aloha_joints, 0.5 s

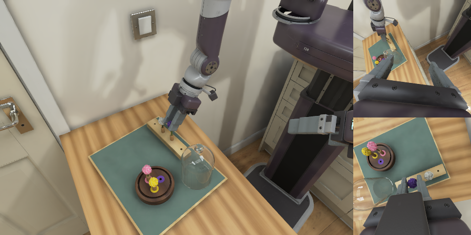R joints 14 32 59 82 0 -22 -1, 465 -294 117, 47 -12 -88, -25 -97 0, 27. L joints 2 34 10 114 54 53 -7, 374 53 300, -20 -65 -73, -69 62 -37, 94. Torso joints 930. Camera 778 92 651, -46 -53 -71, -75 67 -1
[0.027, 0.600, 0.173, 1.997, 0.947, 0.923, -0.123, 1.00, 0.252, 0.562, 1.034, 1.430, 0.009, -0.390, -0.011, 0.28, 0.930]

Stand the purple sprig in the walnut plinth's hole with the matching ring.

[0.027, 0.601, 0.172, 1.995, 0.946, 0.924, -0.122, 1.00, 0.194, 0.473, 0.971, 1.468, 0.023, -0.278, -0.020, 0.26, 0.930]
